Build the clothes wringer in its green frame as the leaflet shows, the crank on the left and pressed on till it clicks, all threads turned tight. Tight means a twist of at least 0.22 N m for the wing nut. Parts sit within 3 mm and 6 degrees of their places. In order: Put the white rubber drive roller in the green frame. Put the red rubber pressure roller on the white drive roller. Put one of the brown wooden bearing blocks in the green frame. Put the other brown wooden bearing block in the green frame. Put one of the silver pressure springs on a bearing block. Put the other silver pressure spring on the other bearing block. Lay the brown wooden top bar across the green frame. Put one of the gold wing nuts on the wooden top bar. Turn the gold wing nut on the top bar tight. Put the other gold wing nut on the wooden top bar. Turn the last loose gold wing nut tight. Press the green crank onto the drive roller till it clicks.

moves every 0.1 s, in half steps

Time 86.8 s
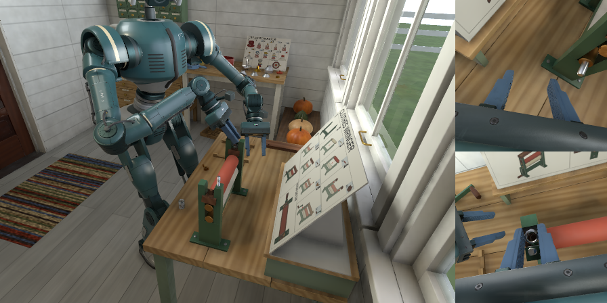C530 R514607447561577481471500404020e422589417 L534632466504577436400500494051e530597576

R500500500500500500509
hold
hold
hold
hold
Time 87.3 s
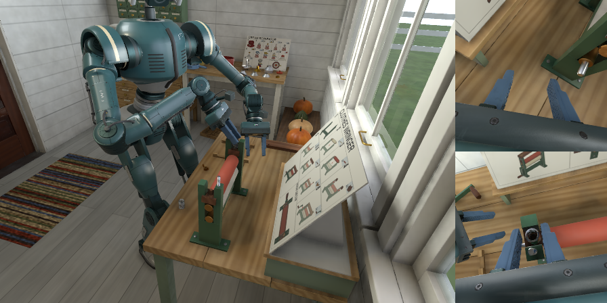C530 R514607447561577481471500404029e422589417 L534632466504577436400500494051e530597576

hold
hold
hold
hold
hold
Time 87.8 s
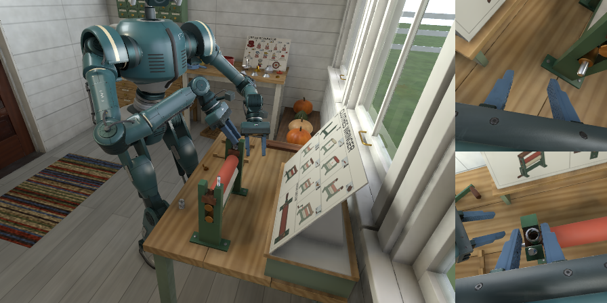C530 R514607447561577481471500404029e422589417 L534632466504577436400500494051e530597576

hold
hold
hold
hold
hold
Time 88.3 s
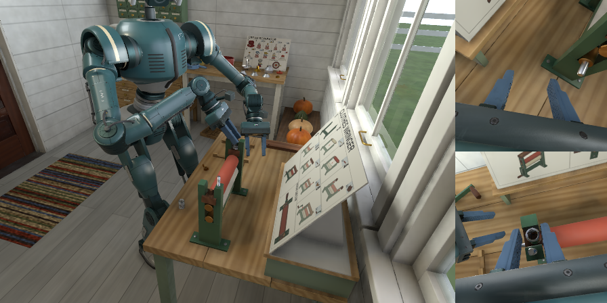C530 R514607447561577481471500404029e422589417 L534632466504577436400500494051e530597576

hold
hold
hold
hold
hold
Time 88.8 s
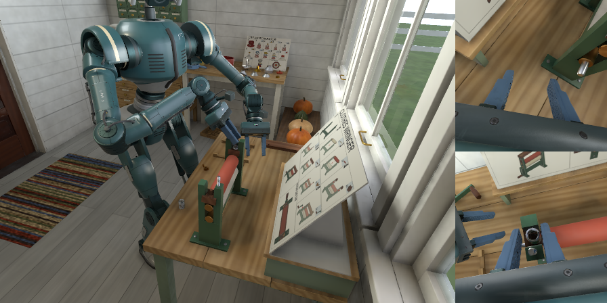C530 R514607447561577481471500404029e422589417 L534632466504577436400500494051e530597576

hold
R490480502500500500509
R478458505
R463440511500498500500
R447442511500494500500
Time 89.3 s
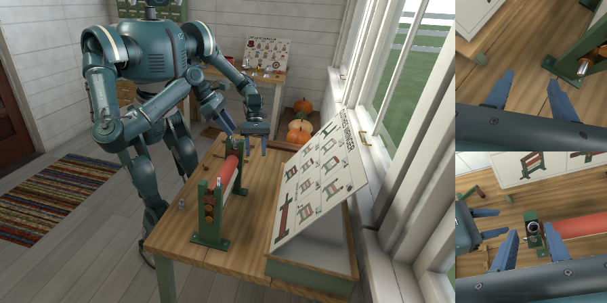C530 R509598449562577482472500404038e422587416 L534632466504577436400500494051e530597576

R431476502500490500500
R420522490500486500500
R422558474500486500500
R433576462500488500500
R441584456502490501500
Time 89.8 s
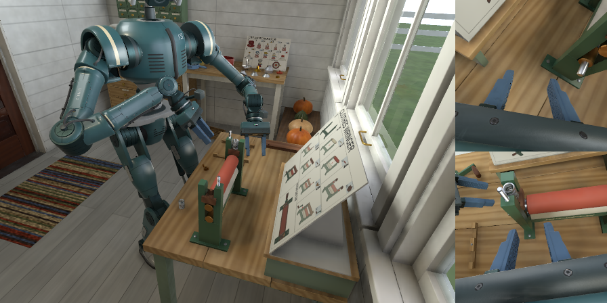C530 R490608443564576489483500401038e398587411 L534632466504577436400500494051e530597576

R443588456502490501500
R445588454500490500500
R446588452500492500500
R449586452500492500500e425460505
R449588452500492500500e441462505
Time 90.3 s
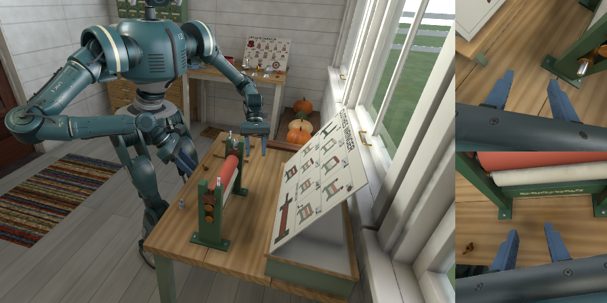C530 R476629433564577494491500400038e370579413 L534632466504577436400500494051e530597576

R450584453500492500500e454468506
R455578457500494500500
R464560468500494500500
R475542477
R486520488
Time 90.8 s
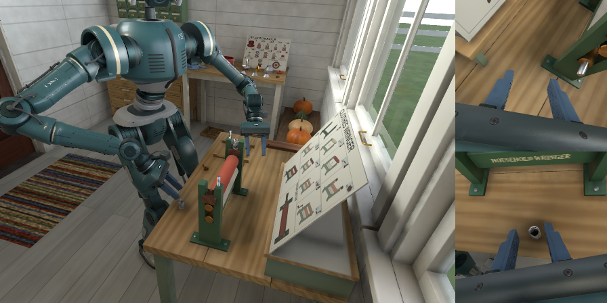C530 R465646423564577498497500400038e362574414 L534632466504577436400500494051e530597576

hold
hold
hold
R503500500
hold
R503506500
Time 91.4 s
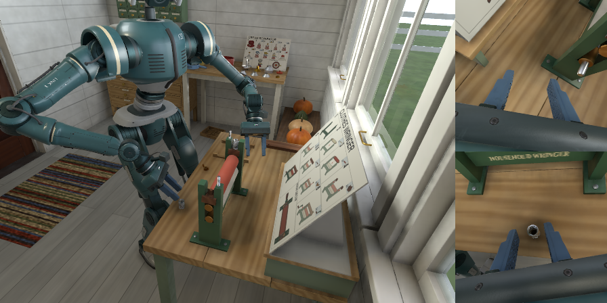C530 R465647423564577497497500400038e362574414 L534632466504577436400500494051e530597576

R507516501
R511526499
R514528499
R513526500
R512522502
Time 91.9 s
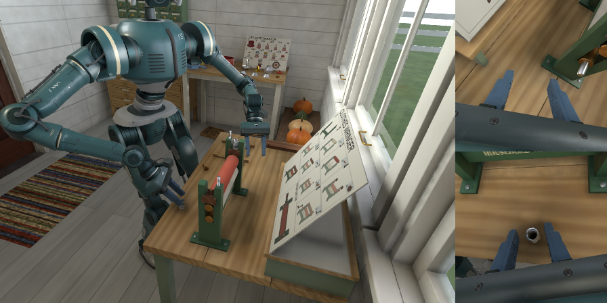C530 R467653423564577498497500400038e365579415 L534632466504577436400500494051e530597576

R507514501
R503506500
hold
hold
R500500500500498500462
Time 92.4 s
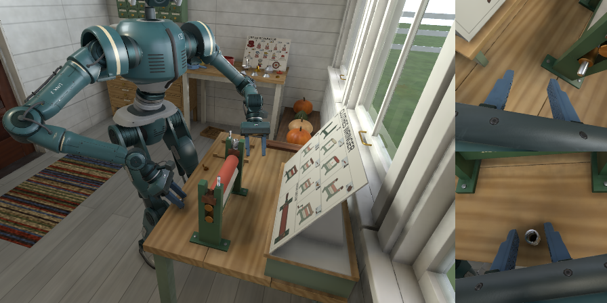C530 R468655423564577498497500400037e366581415 L534632466504577436400500494051e530597576

hold
hold
hold
hold
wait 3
R492482501
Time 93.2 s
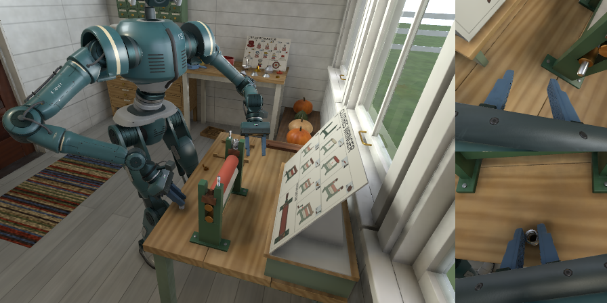C530 R468655423564577498497500400020e366581415 L534632466504577436400500494051e530597576

R483462499
R481438495500502500500
R487422487
R505412478500504500500
R520408470500506500500
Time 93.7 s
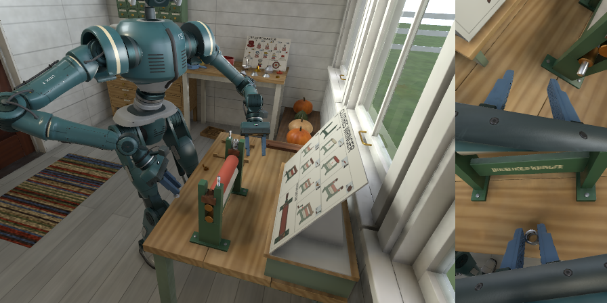C530 R466638420564577497495499400020e361570413 L534632466504577436400500494051e530597576

R528404466500506500500
R529404465500506500500e513470485
R531406466500508500500
R532406464500508500500
R535408461500508500500
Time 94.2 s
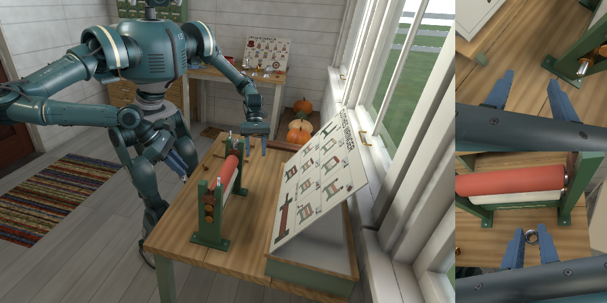C530 R474613410564577492488500401020e364563409 L534632466504577436400500494051e530597576

R539410457500508500500
R543416448500510500500
R550424443500512500500
R557440435498514499500
R562458429498514499500
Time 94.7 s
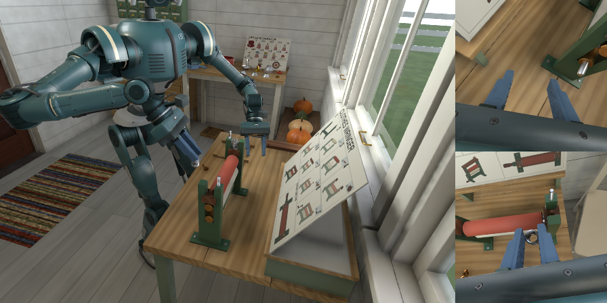C530 R486592396563577486479500402020e378565404 L534632466504577436400500494051e530597576

R556486432498514499500
R546512445500512500500
R527530468
R510534488
R500524500
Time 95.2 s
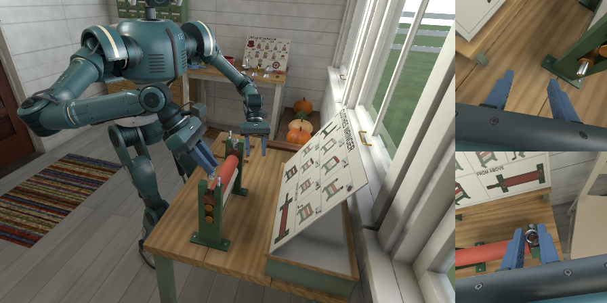C530 R495595384561577482471500404020e389568403 L534632466504577436400500494051e530597576

hold
hold
hold
hold
hold
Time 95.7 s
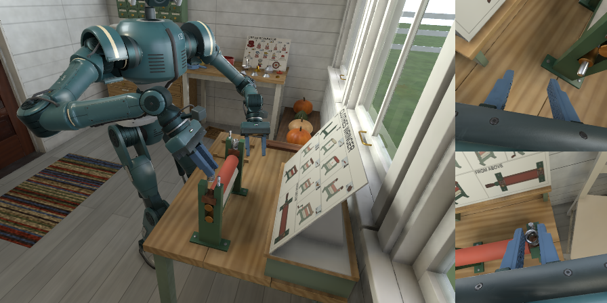C530 R495596384561577481471500404020e388569403 L534632466504577436400500494051e530597576

hold
hold
hold
hold
R501510498498500499500
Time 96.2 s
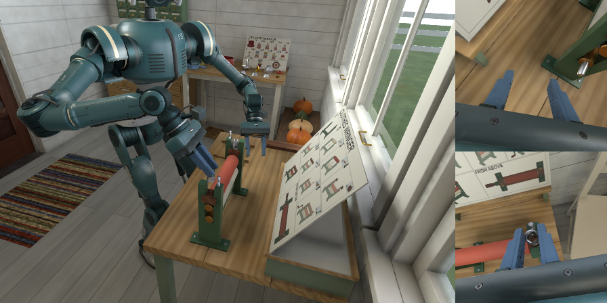C530 R495596384561577481471500404020e388569403 L534632466504577436400500494051e530597576

R501520498497500500500
R501530498
R503532500e496504502
R500530500
R500526500
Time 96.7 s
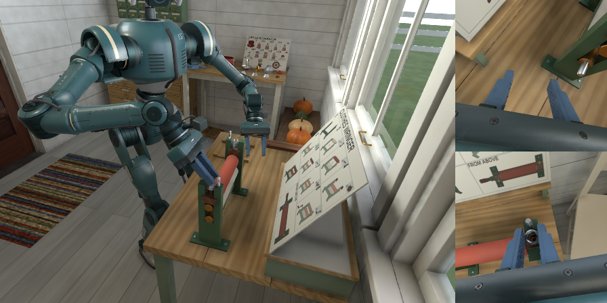C530 R495603384561577480471498404020e388570404 L534632466504577436400500494051e530597576

R500524500
R502520501
R500510500
R500504500
hold
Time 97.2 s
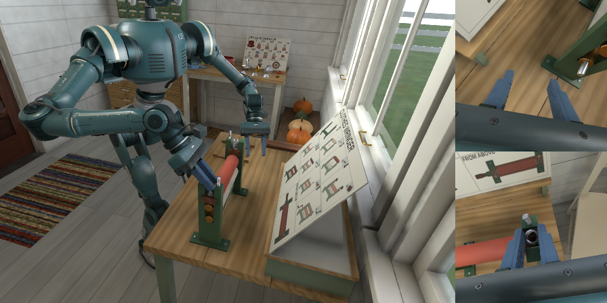C530 R495607384561577480471498404020e388571404 L534632466504577436400500494051e530597576

hold
R500500500500500500510
R500500500500500500509
hold
hold
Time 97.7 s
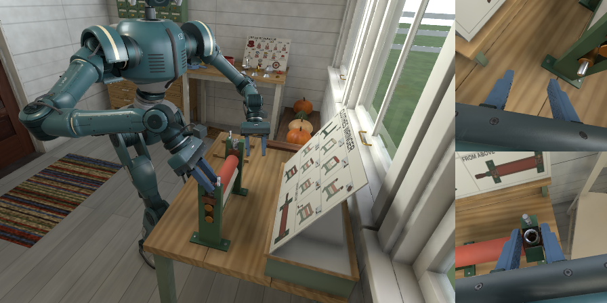C530 R495607384561577480471498404029e388571405 L534632466504577436400500494051e530597576

hold
hold
hold
hold
hold
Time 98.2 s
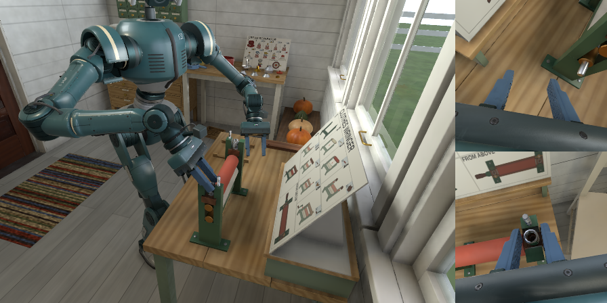C530 R495607384561577480471498404029e388571404 L534632466504577436400500494051e530597576

hold
hold
hold
hold
hold
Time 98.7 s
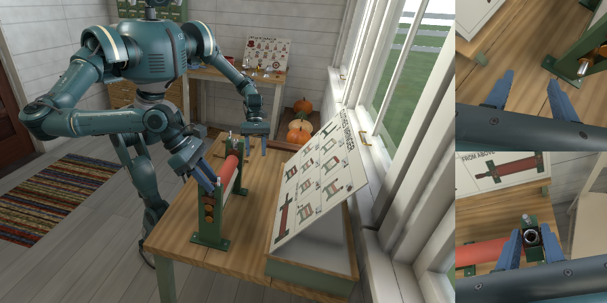C530 R495607384561577480471498404029e388571404 L534632466504577436400500494051e530597576

hold
hold
hold
hold
hold
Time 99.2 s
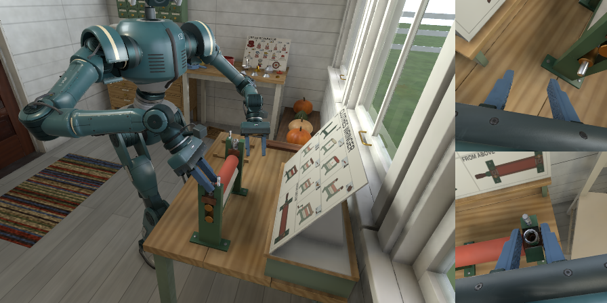C530 R495607384561577480471498404029e388571404 L534632466504577436400500494051e530597576

hold
R492482504 L476500501496508507527
R480464512501500498500 L446498499491520514500
R464454537508500496500 L409492500482532522500
R452460564515498497500 L381482500471542528500
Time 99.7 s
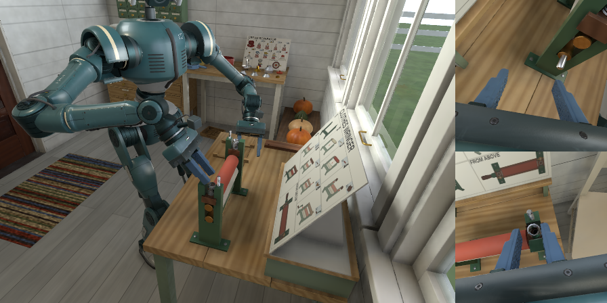C530 R491601388562576482471501404029e383569404 L523632466488572432401491507070e529598578

R450472586519496495500 L369458501455542533500
R449488596524496494500 L380432504439536533500
R448502600526496493500 L421410507428514531500
R447514599525496495500 L472400508423490527500
R450520594524496494500 L533414517432464519500
